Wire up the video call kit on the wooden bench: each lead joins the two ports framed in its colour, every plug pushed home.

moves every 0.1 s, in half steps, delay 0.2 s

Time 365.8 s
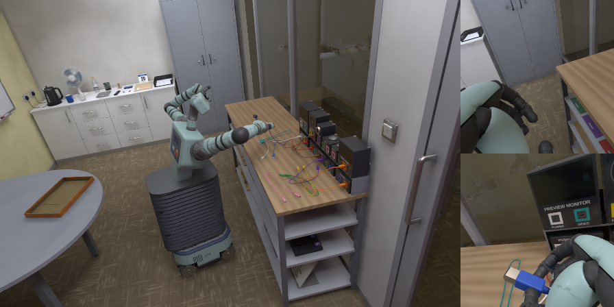C530 R537708688484548586599507514004t515527591i515550592m506538553e492666581 L436693813550585515529500404015t514480591i514441592m506464562e356690791

B531445466
B530447467
B529451470
R496496501 B525457474
B521464478
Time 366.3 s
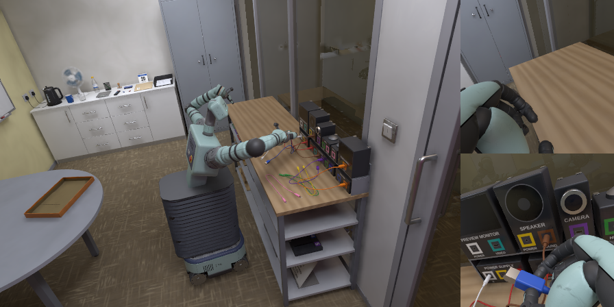C530 R566708645496548588600507501004t515527591i515550592m506538553e508666545 L483693783551585509517500401015t514480591i514441592m506464562e399691772

B516472483
B511481488
B505491494
hold
hold
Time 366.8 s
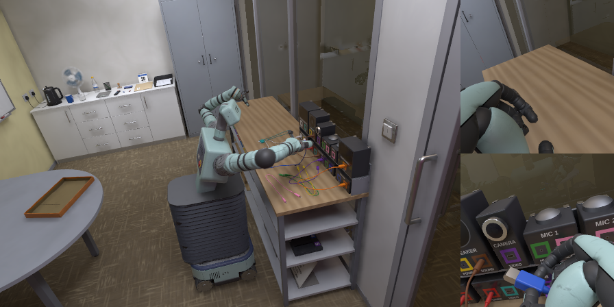C530 R581708618502547588599508493004t515527591i515550592m506538553e515666523 L509693761552586505509500400015t514480591i514441592m506464562e424691757

hold
hold
hold
hold
hold
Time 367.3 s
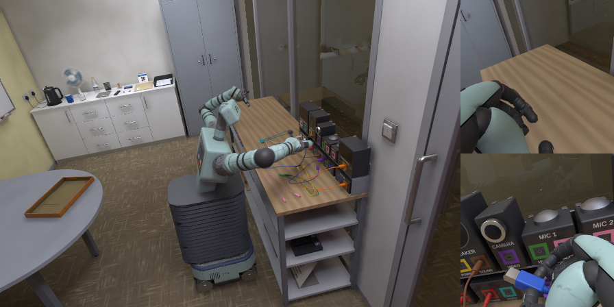C530 R581707618503548588599507493004t515527591i515550592m506538553e515666523 L509693761552585504509500400015t514480591i514441592m506464562e425690757

R494496489499514506500e499506496
R489496476498530513500e493514485
R485496466497542517500e492510487
R485496462495550519500t502516491i504482487e495500497
R485496466489552518500t503520488i505479484e504488509
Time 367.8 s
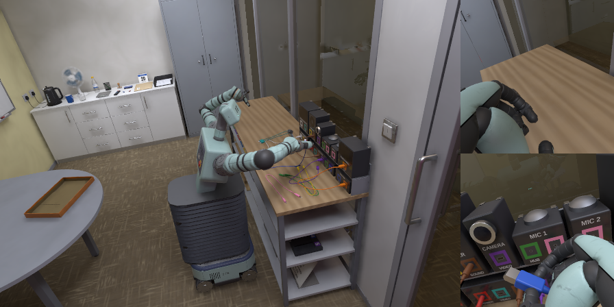C530 R580708615510549587598512482004t515527591i515550592m506538553e514667521 L509693761552585504509500400015t514480591i514441592m506464562e425690757

R487496472485550515500t503523485i505477481e509472525
R487496476480548514500t503525482i506476478e516464540
R487496476478548512500t504528479i507474475e523468547
R488494480476548511500t504530476i507473472
R488496482474548511500
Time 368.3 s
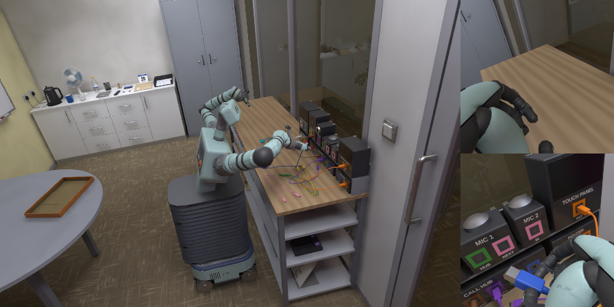C530 R578708607537559572579522442004t515527591i515550592m506538553e514663524 L509693761552585504509500400015t514480591i514441592m506464562e425690757

R489496484472550511500e527458578
R493498485474550513500e530468582
R506518489476546515500
R521540492478540512500
R536562497485526509500t504527479i507473474
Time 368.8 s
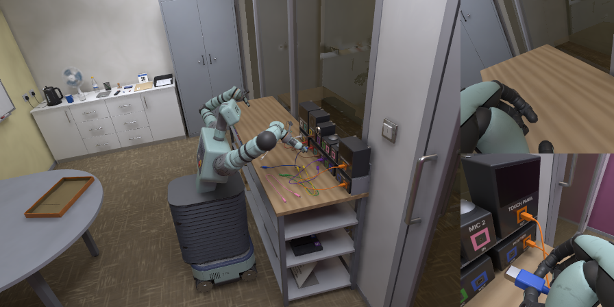C530 R576708600554578530537509408004t515528591i515550592m506538553e521653541 L509693761552585504509500400015t514480591i514441592m506464562e425690757

R547578503494512503500t505529476i508472471
R552584506
R552584506t504529475
R550578507502498500500
R548568507e532550529
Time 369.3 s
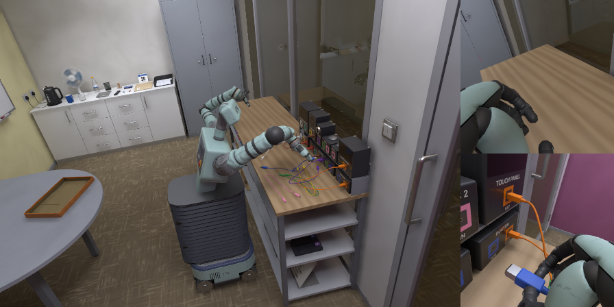C530 R585724599553585509516500401004t516528591i515550592m506538553e533659558 L509693761552585504509500400015t514480591i514441592m506464562e425690757

R546554508
R542538506
R533520504
R523508502
Rt503528477i508472473
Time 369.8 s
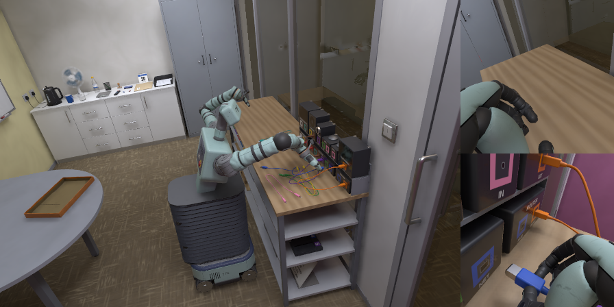C530 R600745602552585509516501401004t516528591i515550592m506538553e541672566 L509693762552585504509500400015t514480591i514441592m506464562e425691757

Rt502525481i507474477m500501498
R500496498t501521485i506477481
Rt500518488i505480484
R500498498500498500500t499514491i504483488
R506498497500488500500
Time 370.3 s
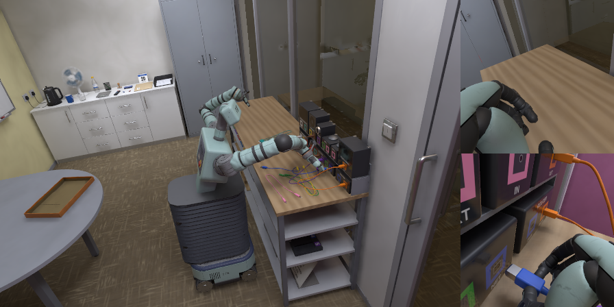C530 R603746603553584510517501401004t516527591i515550592m506538552e542674567 L509693761552585504509500400015t514480591i514441592m506464562e425691757

R511498496500478502500
R512498498500482502500t500515492m500499501
R510498498
R508498500500498500500
R506496501
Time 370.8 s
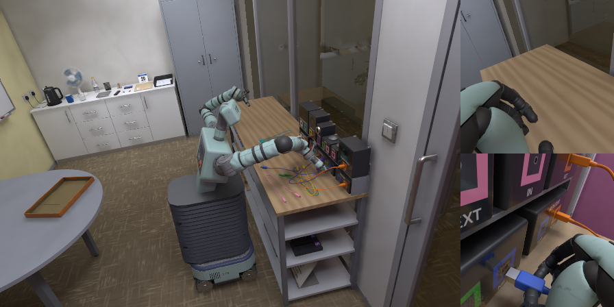C530 R605746603550585516528501404005t514526590i515550592m506538551e542674564 L509693761552585504509500400015t514480591i514441592m506464562e425690757

R504496499
Rt503519490i504481486
Rt504522487i505479483
Rt505525484i506477480
Rt506527481i506475477
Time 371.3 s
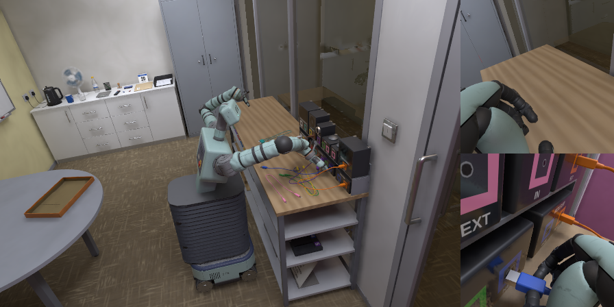C530 R607746603550585516529501404004t513526590i515549592m506538552e542675564 L509693761552585504509500400015t514480591i514441592m506464562e425690757

Rt507529478i507473474
R500496498t507530476i507473472
R495498497
R491498498
R487496496t507528479i507473474
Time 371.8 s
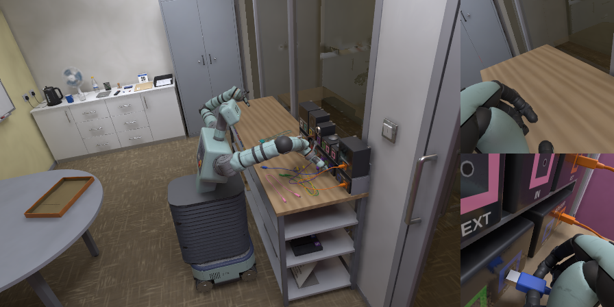C530 R607746603550585516529501404004t512527590i515550592m506538552e542675564 L509693761552585504509500400015t514480591i514441592m506464562e425690757

R487496496t506524483i506475478m500501499
Rt505521486i505477482
Rt503517490i504481486
Rt502514492i503483489
hold
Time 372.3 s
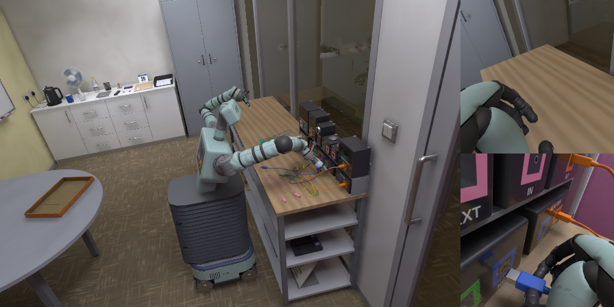C530 R605747603550585516529501404004t514527591i515550592m506538551e541674563 L509693761552585504509500400015t514480591i514441592m506464562e425691757

R497496496
Rt502515492i503484489m500499501
R500496498500504500500
R502496498499516496500
R504496497499524494500
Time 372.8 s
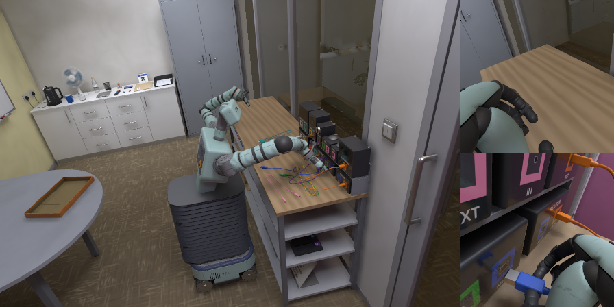C530 R605747602550585516529501404005t514526591i516549592m506538551e541674563 L509693761552585504509500400015t514480591i514441592m506464562e425691757

R506496499499516496500
R506496499
R506496499
R504496497500500500500
R502498498
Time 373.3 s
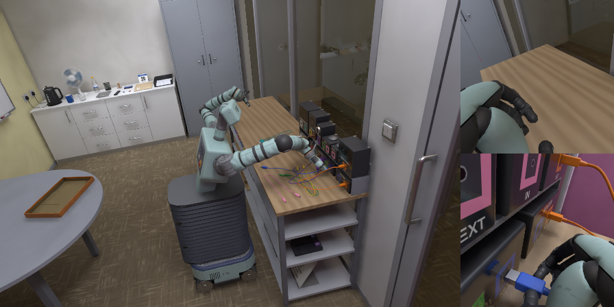C530 R606746602554584509517500401005t514526591i515549592m506538552e542675568 L509693762552585504509500400015t514480591i514441592m506464562e425691757

hold
hold
hold
hold
hold
R502496500i503485490
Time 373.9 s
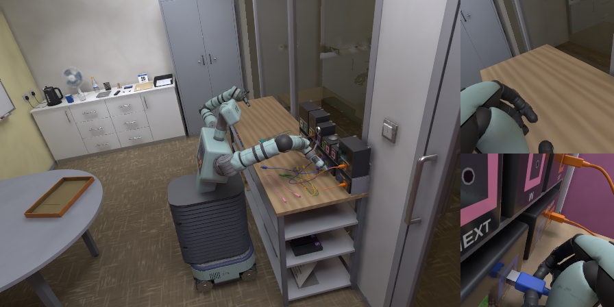C530 R607746602554584509517500401005t514526591i515549592m506538552e542676568 L509693761552585504509500400015t514480591i514441592m506464562e425690757

R507496503500500498500t503514493i503487491
R509496504501500496500t503515493i503486491
R513496504501500496500t503517491i503484489
R513496506t503519490i504483488
R513498506t504520488i505481486
R513498506t504522487i505480484
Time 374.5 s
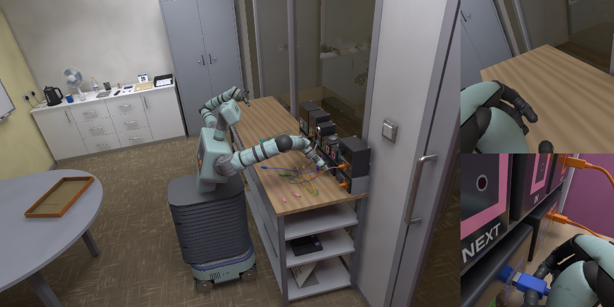C530 R609746603555583509516500401005t514526591i515549592m506538552e543676570 L509693761552585504509500400015t514480591i514441592m506464562e425690757

R513498506t504524485i505478482
Rt504523485
hold
hold
R500496500t501513494i502488493
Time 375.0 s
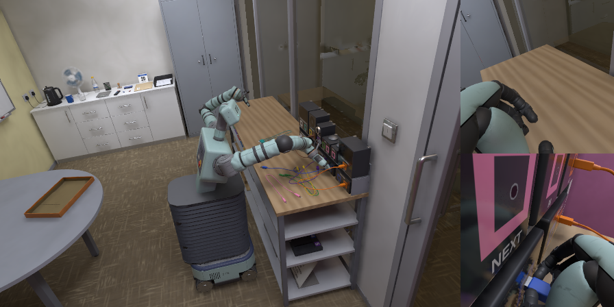C530 R612746604556583509516500401004t514526591i516549592m506538552e543678571 L509693761552585504509500400015t514480591i514441592m506464562e425690757

R498496498t499500500i500499500
R498496498t500499500i500501500
R496498499t500498500i499502500
R489498496t500497500i499502500
R480500494t500497500i500502500
R476500492t500497500i500503499
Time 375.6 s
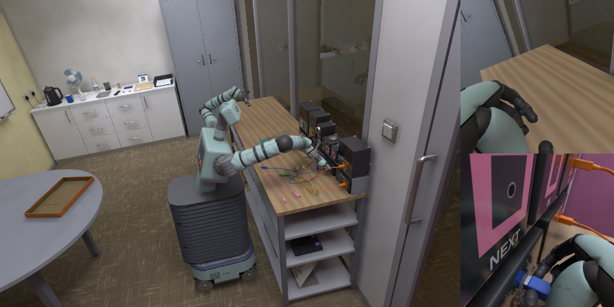C530 R611746604556583509517500401007t514525591i515552592m506538552e543677571 L509693762552585504509500400015t514480591i514441592m506464562e425690757

R476500492t500499500m500499504
R477500494t500501500i499502500m500498506
R477500494i499501500m500498506
R485500495500498500500m500500505
Rm499501505
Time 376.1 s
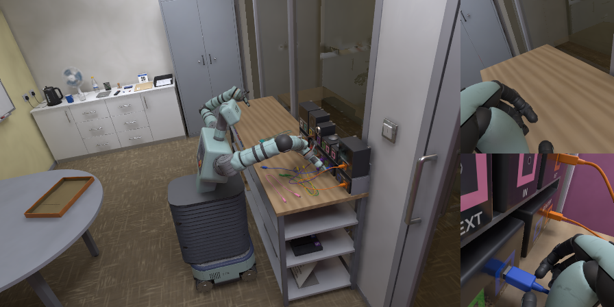C530 R605747603556582509517500401010t514523591i515555592m506536557e542675568 L509693761552585504509500400015t514480591i514441592m506464562e425691757

hold
hold
hold
R500496500t500503500i500497500
R500496502t501505500i501495500
Ri501495500
